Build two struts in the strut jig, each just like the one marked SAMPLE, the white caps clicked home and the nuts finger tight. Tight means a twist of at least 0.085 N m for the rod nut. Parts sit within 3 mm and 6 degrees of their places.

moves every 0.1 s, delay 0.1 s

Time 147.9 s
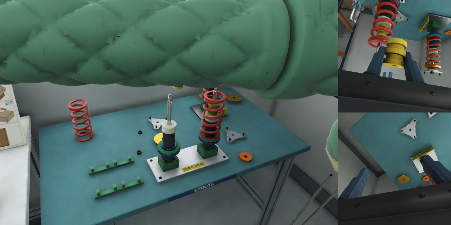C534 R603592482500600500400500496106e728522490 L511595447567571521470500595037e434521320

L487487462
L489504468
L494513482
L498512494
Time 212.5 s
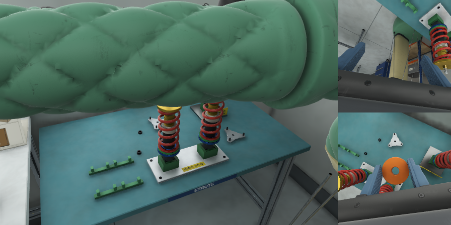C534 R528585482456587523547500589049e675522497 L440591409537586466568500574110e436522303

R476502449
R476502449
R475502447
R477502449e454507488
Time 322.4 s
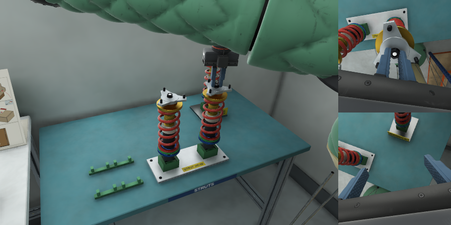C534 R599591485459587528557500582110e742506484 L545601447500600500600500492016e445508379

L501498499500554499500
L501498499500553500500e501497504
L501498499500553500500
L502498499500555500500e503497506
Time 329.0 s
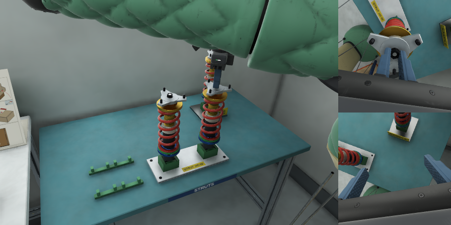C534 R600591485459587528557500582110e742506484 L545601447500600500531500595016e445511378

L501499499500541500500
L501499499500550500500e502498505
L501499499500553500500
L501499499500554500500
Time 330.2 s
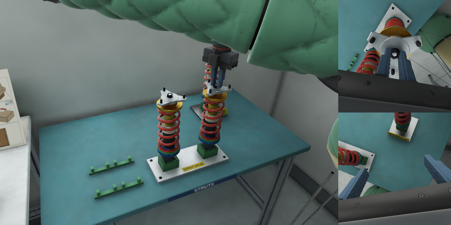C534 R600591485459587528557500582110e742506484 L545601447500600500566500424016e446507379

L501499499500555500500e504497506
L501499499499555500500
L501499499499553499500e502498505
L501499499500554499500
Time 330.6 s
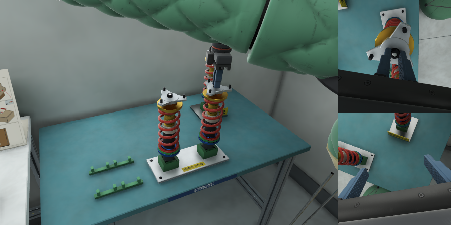C534 R600591485459587528557500582110e742506484 L545601447500600500493500400016e446505380

L501499498500555499500e502498504
L501499498500555500500
L501499499500554500500e502498505
L501499499500552500500
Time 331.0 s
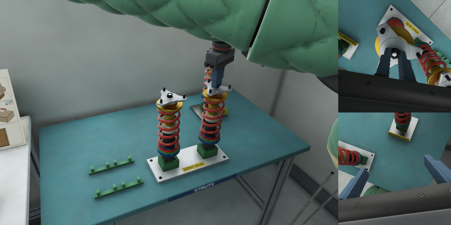C534 R600591485459587528557500582110e742506484 L545601447500600500425500434016e446504380

L501499498500538500500
L501499498500524500500
L501499499500518500500e501499504
L501499499500516500500
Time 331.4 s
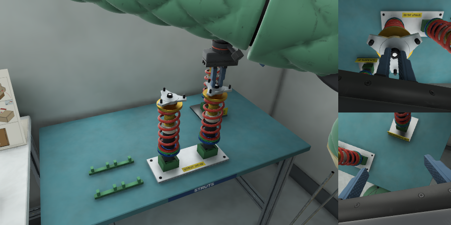C534 R600591485459587528557500582110e742506484 L545601447500600500401500486016e446503380

L501499499500516500500
L501499499500516500500
L501499499500516499500
L501499498500516499500e502499503
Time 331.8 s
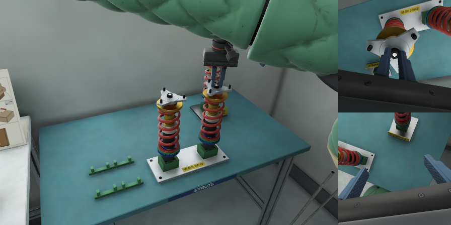C534 R600591485459587528557500582110e742506484 L545601447500600500400500509016e447503381

L501499498500516500500
L501499499500517500500
L501499499499516500500
L501499499499516500500
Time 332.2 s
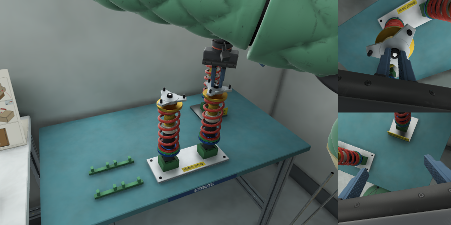C534 R600591485459587528557500582110e742506484 L545601447500600500405500532016e447502380

L501499498500513500500
L501499498500508500500
L501499498500506500500
L501499499500499500500
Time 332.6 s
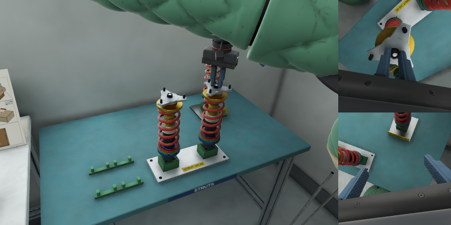C534 R600591485459587528557500582110e742506484 L545601447500600500412500548016e447502380

hold
hold
hold
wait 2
L501499499500501500500
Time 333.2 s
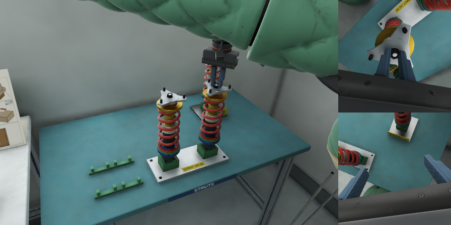C534 R600591485459587528557500582110e742506484 L545601447500600500412500547016e447502380

L501499499500504500500
L501499499500507500500
L501499499500507500500
hold
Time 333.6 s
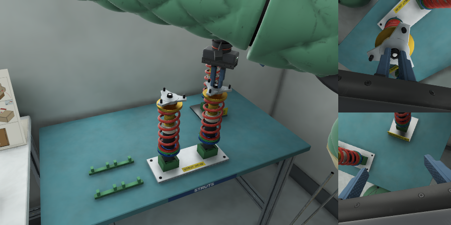C534 R600591485459587528557500582110e742506484 L545601447500600500414500551016e447502380

hold
L502499498500501500524
hold
hold
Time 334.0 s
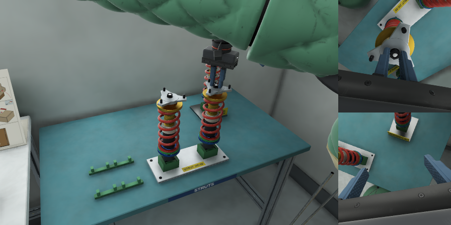C534 R600591485459587528557500582110e742506484 L545601447500600500415500552031e447502380

hold
hold
hold
L500489499
L501477499
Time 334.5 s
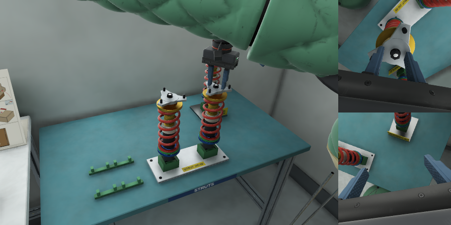C534 R600591485459587528557500582110e742506484 L545601447500600500415500553040e447503381

L501464499e502483496
L501456499e502479494
L501450499e501480492
L502449499e501480492
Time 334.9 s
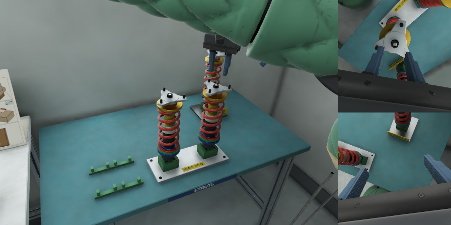C534 R600591485459587528557500582110e742506484 L545586447500600500415500553040e446496377

L502450499e502480493
L501453499e503482494
L501463499
L501473499
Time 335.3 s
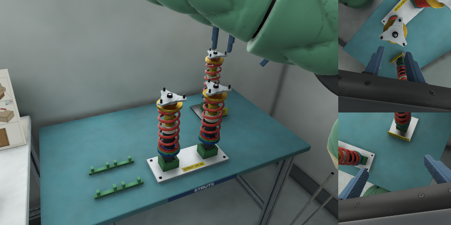C534 R600591485459587528557500582110e742506484 L545566447500600500415500553040e447487372

L501486499
hold
hold
hold
L501498499
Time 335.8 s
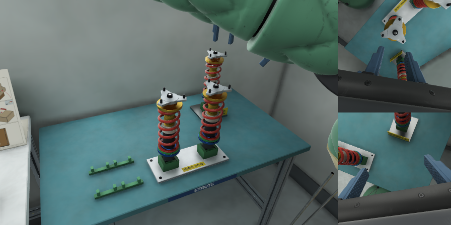C534 R600591485459587528557500582110e742506484 L545561447500600500415500553040e447485370

hold
hold
hold
hold
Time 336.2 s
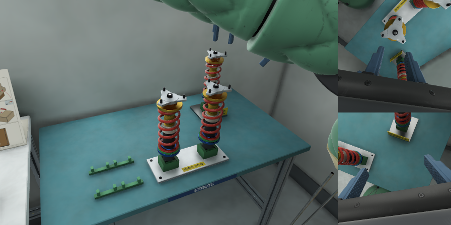C534 R600591485459587528557500582110e742506484 L545561447500600500415500553040e447485370

hold
hold
hold
hold
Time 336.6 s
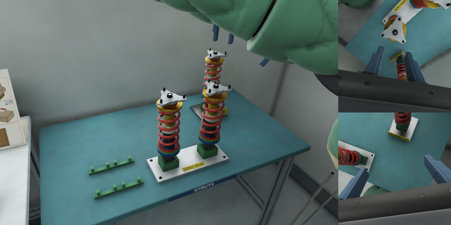C534 R600591485459587528557500582110e742506484 L545561447500600500415500553040e447485370

hold
hold
hold
hold
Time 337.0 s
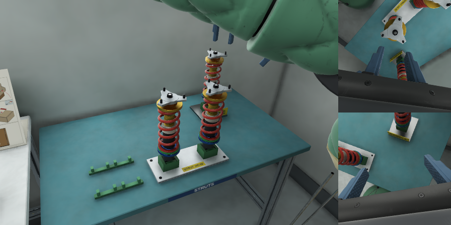C534 R600591485459587528557500582110e742506484 L545561447500600500415500553040e447485370

done
